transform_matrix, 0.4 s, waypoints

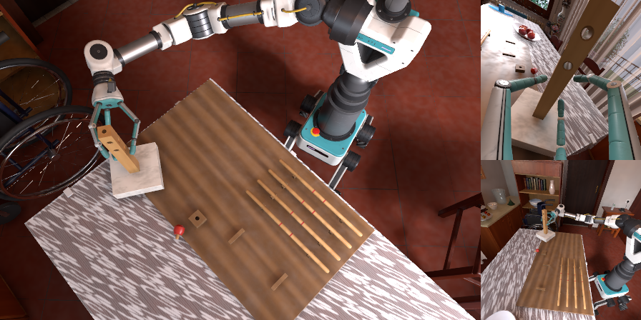R 737 -469 173, 69 68 -27, 69 -72 -6, 63, tips 0 -39 199, 32 18 199, -32 19 200. Base. Camera 875 24 1083, -31 -19 -93, -53 85 0
matrix: 0.236 0.689 0.686 0.737 0.146 -0.723 0.676 -0.469 0.961 -0.059 -0.270 0.173; gripper: 0.063; thumb: 0.000 -0.039 0.199; index: 0.032 0.018 0.199; middle: -0.032 0.019 0.200
base: 0.000 0.000 0.000

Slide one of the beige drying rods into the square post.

matrix: 0.236 0.689 0.686 0.708 0.145 -0.723 0.676 -0.496 0.961 -0.059 -0.271 0.184; thumb: 0.000 -0.038 0.199; index: 0.032 0.019 0.199; middle: -0.032 0.019 0.199
